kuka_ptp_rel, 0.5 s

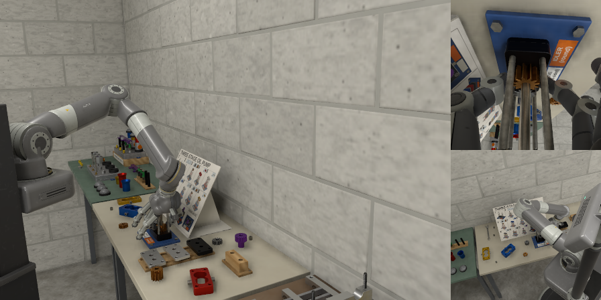R joints -3 72 -59 121 64 101 68, 427 -208 62, 27 42 -87, -83 55 0, 34, tips 0 -30 175, 30 94 176, 0 27 178, -30 94 176. Torso joints 867. Base. Camera -706 -1123 645, 86 47 -21, 48 -88 -3

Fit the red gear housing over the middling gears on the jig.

GRIP(44.6)
SET_thumb({thumb_x 0.0, thumb_y -5.5, thumb_z 0.2})
SET_index({index_x 0.0, index_y 21.6, index_z -12.7})
SET_middle({middle_x 0.0, middle_y 6.1, middle_z 0.3})
SET_ring({ring_x 0.0, ring_y 22.4, ring_z -12.3})
